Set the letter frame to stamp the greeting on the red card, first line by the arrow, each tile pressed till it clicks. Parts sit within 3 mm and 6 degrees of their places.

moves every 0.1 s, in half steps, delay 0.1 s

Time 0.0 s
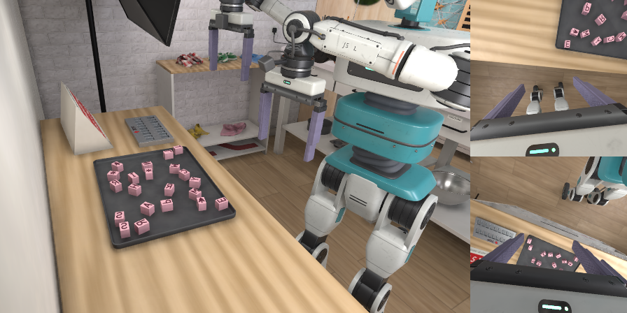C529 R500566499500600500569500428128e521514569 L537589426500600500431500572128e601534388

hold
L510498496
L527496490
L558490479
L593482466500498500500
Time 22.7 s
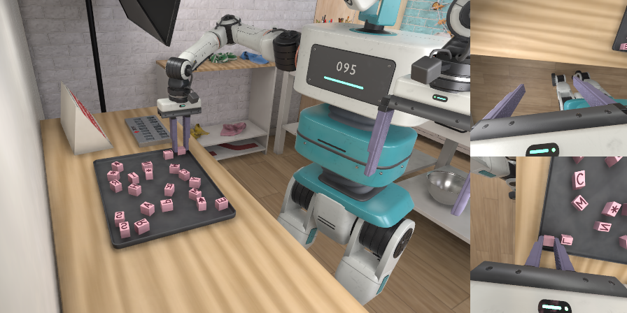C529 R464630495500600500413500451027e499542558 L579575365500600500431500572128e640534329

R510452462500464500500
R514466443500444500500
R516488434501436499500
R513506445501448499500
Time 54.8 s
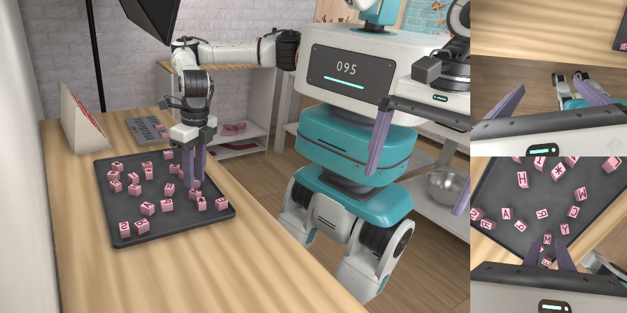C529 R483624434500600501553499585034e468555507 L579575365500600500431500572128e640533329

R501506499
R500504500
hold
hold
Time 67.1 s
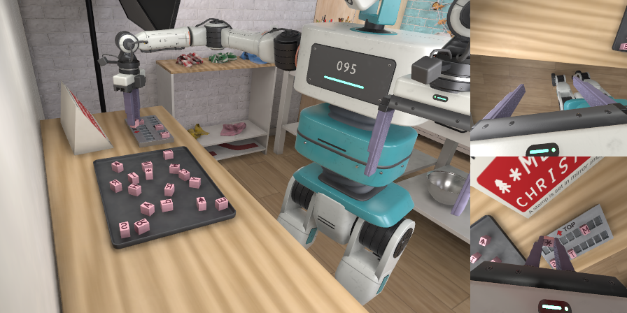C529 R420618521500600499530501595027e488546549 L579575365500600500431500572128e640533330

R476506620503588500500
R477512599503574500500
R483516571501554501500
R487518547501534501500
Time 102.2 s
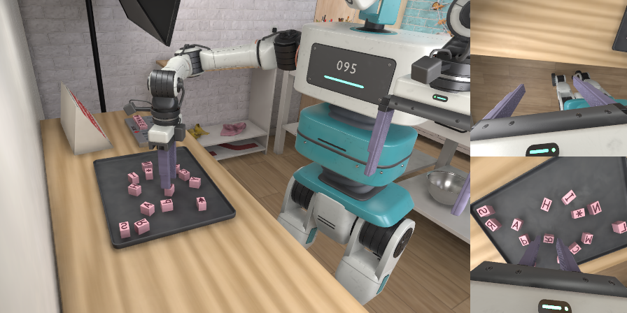C529 R465625437500600500511500599042e470561512 L579575365500600500431500572128e640533329

R500524500
R500526500
R500522500
R500514500
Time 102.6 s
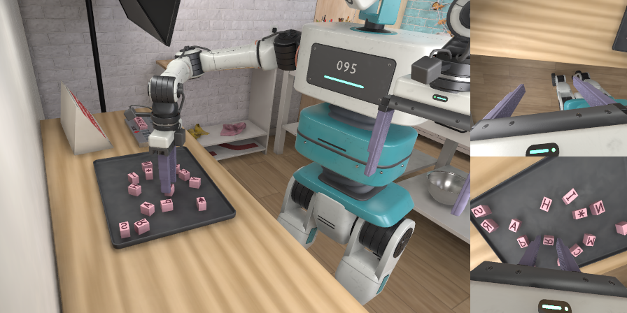C529 R465629437500600500511500599042e470563512 L579575365500600500431500572128e640533329

R500508500500500500460
R500502500500500500460
R500500500500500500460
hold
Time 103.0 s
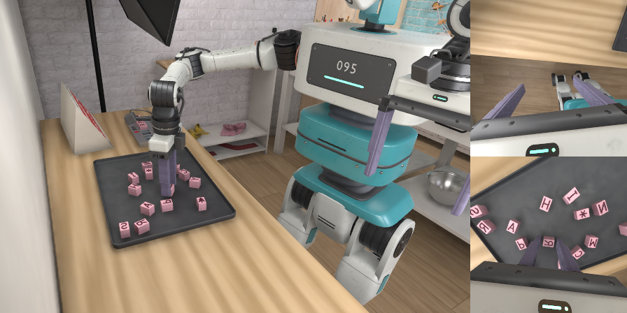C529 R465631437500600500511500599042e471563512 L579575365500600500431500572128e640533329

R500500500500500500490
R500500500500500500490
R500496500500500500490
R500480500
R499464501500498500500
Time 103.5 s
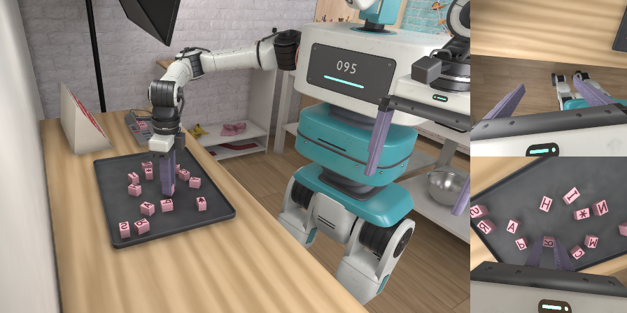C529 R465631437500600500511500599027e471563512 L579575365500600500431500572128e640533329

R499454507500496500500
R493454516500490500500
R481464538500474500500
R473474561500458500500
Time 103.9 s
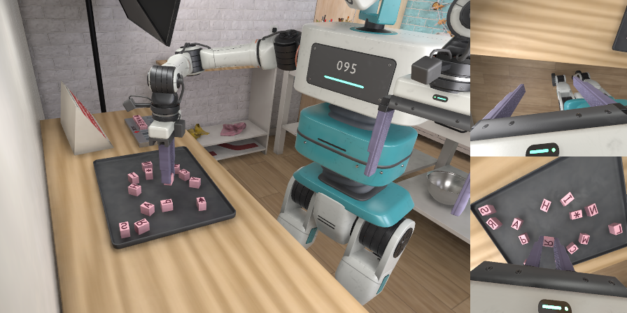C529 R464622439500600500507500600027e470560514 L579575365500600500431500572128e640533329

R463486588500440500500
R454494607501428499500
R447498617501420499500
R444500623500414500500
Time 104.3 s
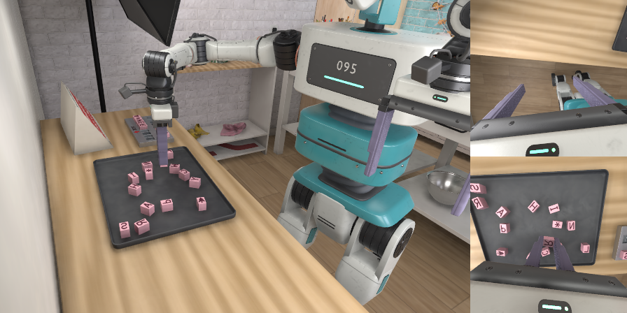C529 R458619454500600500472500596027e475554530 L579575365500600500431500572128e640533330

R444500626500412500500
R444500626500414500500
R444500626501414501500
R443500624501412501500
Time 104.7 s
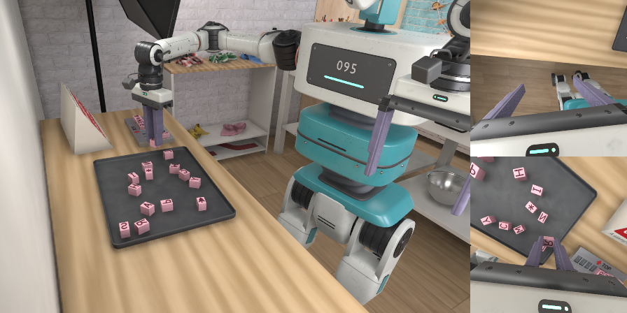C529 R445618484500600500416501554027e487547547 L579575365500600500431500572128e640533329

R444500623501412501500
R447502620503416500500
R452506607503424500500
R459510592500434500500
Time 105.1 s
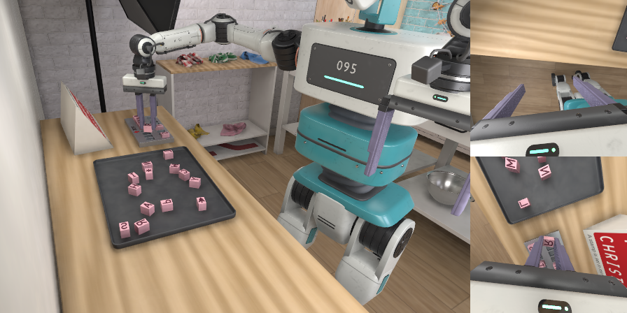C529 R433619512500600500400500492027e494541554 L579575365500600500431500572128e640533329

R470514569500450500500
R480516548501466501500
R489516525501480501500
R494512511501492501500
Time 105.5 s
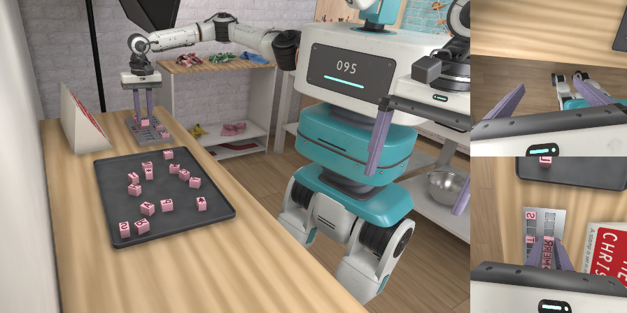C529 R426621528500600500410500455027e495541555 L579575365500600500431500572128e640533330

R497508503
R500504500500498500500
hold
hold
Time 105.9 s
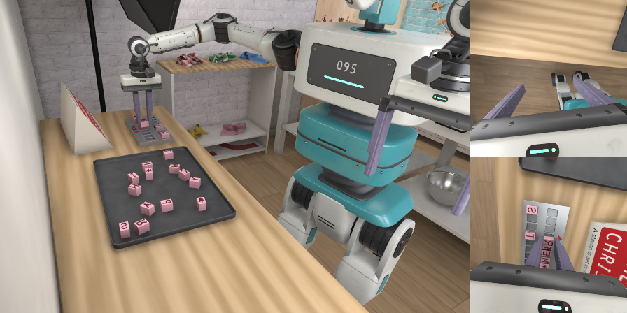C529 R426623529500600500412500452027e495541555 L579575365500600500431500572128e640533329

R500510497
R500520497
R500522500
R500518500
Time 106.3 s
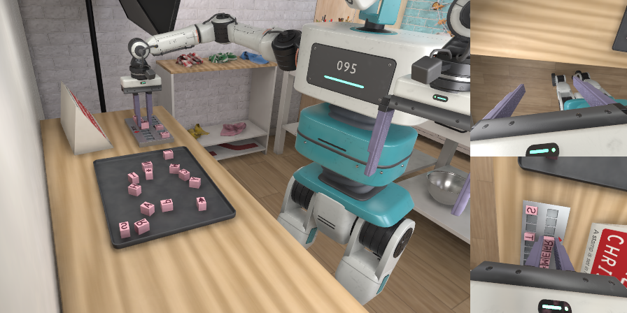C529 R426626529500600500413500452027e494541554 L579575365500600500431500572128e640533329

R500516500
R500516500
R500524500
R500530500
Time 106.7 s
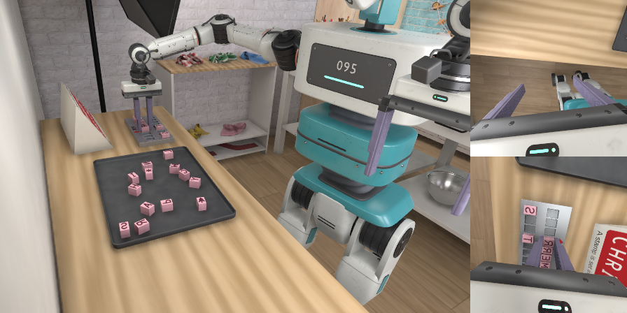C529 R426629529500600500412500452027e494542554 L579575365500600500431500572128e640533330

R500524500
R500522500
R500510500
R500498500
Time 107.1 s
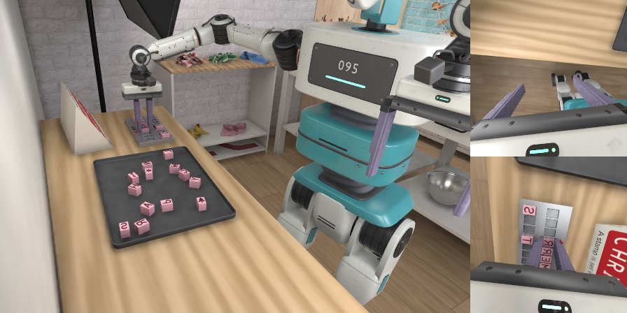C529 R426630529499600500412499452027e493542553 L580575364500600500431500572128e640533329

R500496500
hold
hold
R500494500500500500511
hold
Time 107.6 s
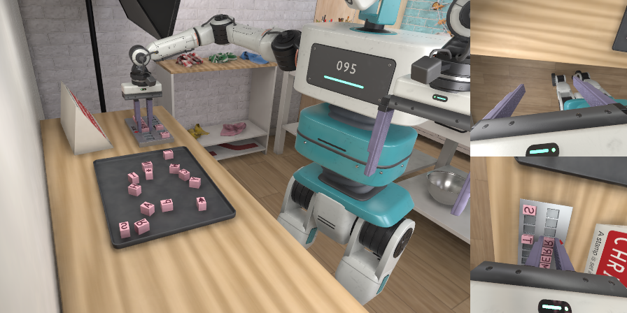C529 R426630529500600500412500452027e494542554 L579575365500600500431500572128e640533329

hold
R503498500501500499500
R500498500
R500482500
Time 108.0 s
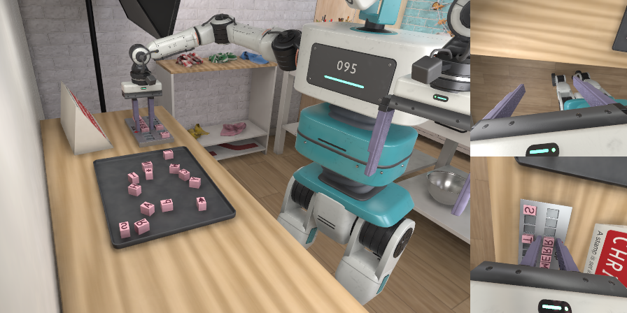C529 R426629529499600500412499452038e494542554 L579575365500600500431500572128e640533330

R501466499e506502509
R507460490500502500500
R516466476500506500504
R530476456500510500500
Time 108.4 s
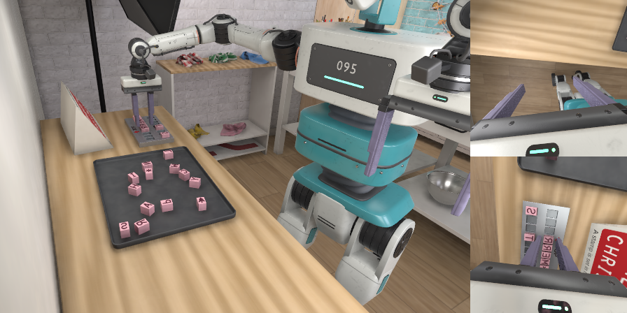C529 R426624528500600500412500452038e495542555 L579575365500600500431500572128e640533330

R544484437500516500500
R558490417500520500500
R571496401499524499500
R575500394499526499500
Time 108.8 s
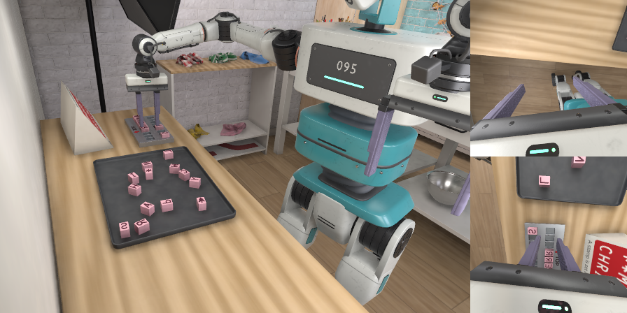C529 R435619515499600501407499462042e497540556 L579575365500600500431500572128e640533329

R575500394499526499500
R575500394500524497500
R575500391499526499500
R575502391499526499500
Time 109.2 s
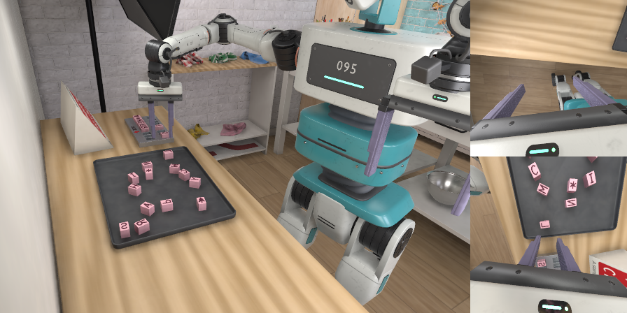C529 R451619491499600501402500481042e493542553 L579575365500600500431500572128e640533329

R575502394499526499500
R575502394499526499500e447538432
R574502396499526499500e447538421
R565506407499522499500e454536419
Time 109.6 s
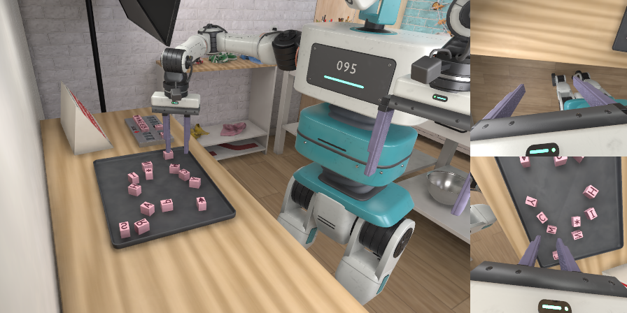C529 R468620468500600501400500500042e482550541 L579575365500600500431500572128e640533329

R553514422499518499500e465534425
R540518444499514499500e478528443
R527520462500510500500e485516459
R514520480500506500500e493512479
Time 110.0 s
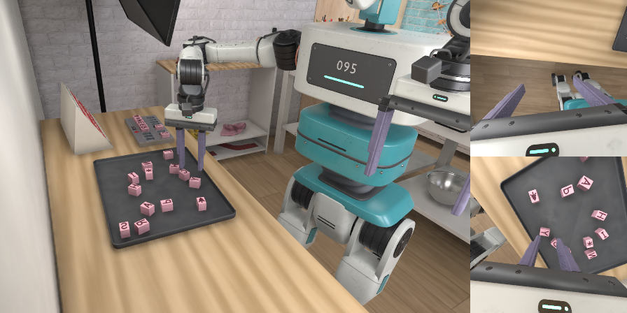C529 R479622450500600500401500514042e474558525 L579575365500600500431500572128e640533329

R506514492
R503508497
R501504499
hold
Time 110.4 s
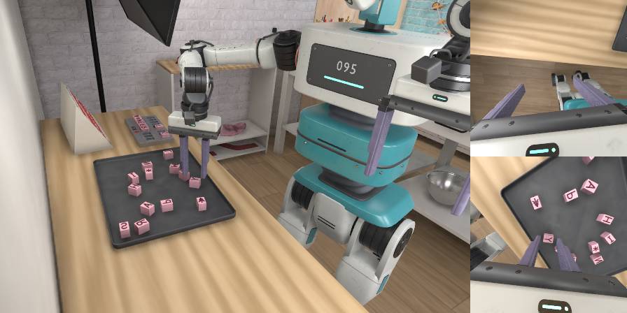C529 R481625448500600501401500517042e473559522 L579575365500600500431500572128e640533329

hold
hold
R500512500
R500524500
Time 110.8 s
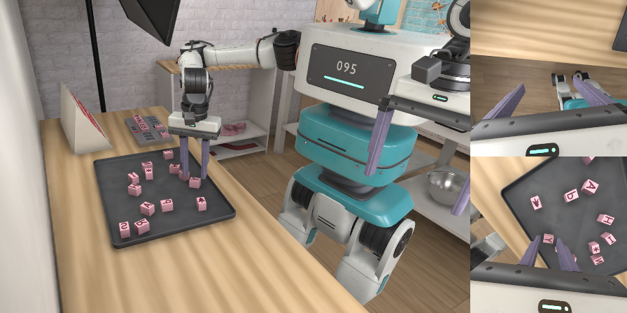C529 R482625448500600500401500517042e473560522 L579575365500600500431500572128e640533329

R500526500
R500522500
R500514500
R500506500500500500460
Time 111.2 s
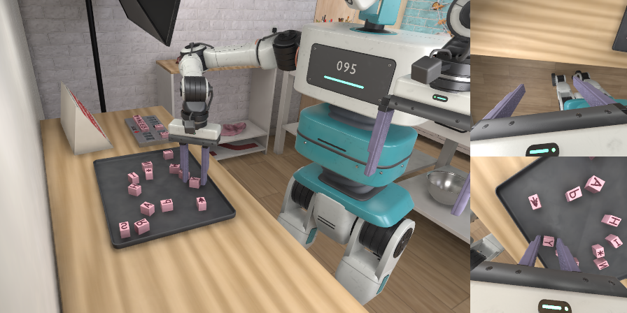C529 R482631448500600500401500517042e473561522 L579575365500600500431500572128e640533329

R500502500500500500460
R500502500500500500460
hold
R500500500500500500466
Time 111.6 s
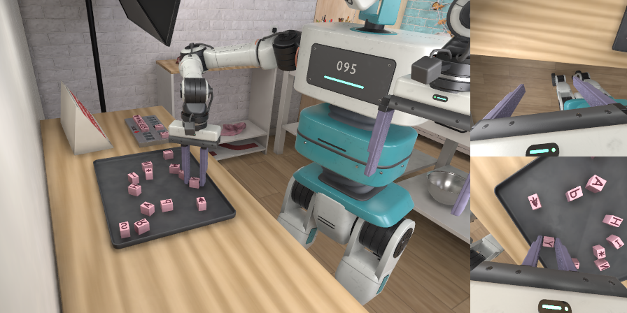C529 R482631448500600500401500517028e473562522 L579575365500600500431500572128e640533329

hold
R500496500
R500480500
R499462501
R497454506
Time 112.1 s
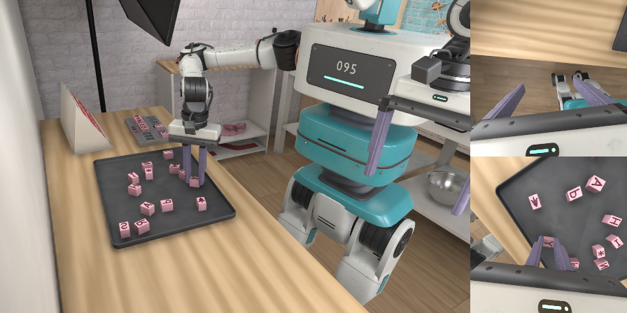C529 R482630448500600500401500517027e473561522 L579575365500600500431500572128e640533329

R491454514500496500500
R477464531500492500500
R463476551500488500500
R447486572500482500500
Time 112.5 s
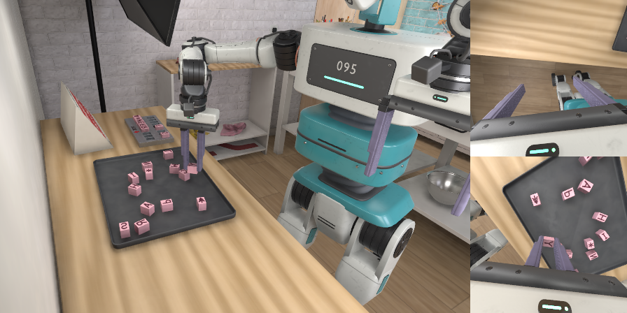C529 R480621450500600500401500514027e474557526 L579575365500600500431500572128e640533329

R437494587501478499500
R430498597500476500500
R427500603500474500500
R426500604501472501500
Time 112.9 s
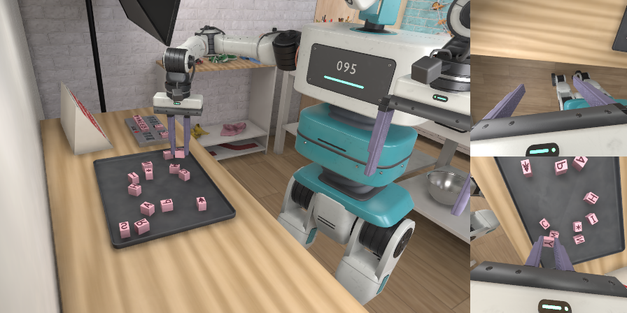C529 R466618469500600500400500498027e483549543 L579575365500600500431500572128e640533330

R426500604501472501500
R426500604501472501500
R426500604501474501500
R425500603501474501500
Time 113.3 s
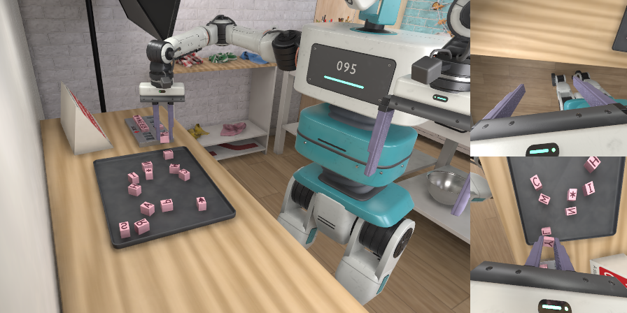C529 R452618490500600500402500480027e493542554 L579575365500600500431500572128e640533330

R426502602501472501500
R436506592501476501500
R446510576501480501500
R460514554501484501500
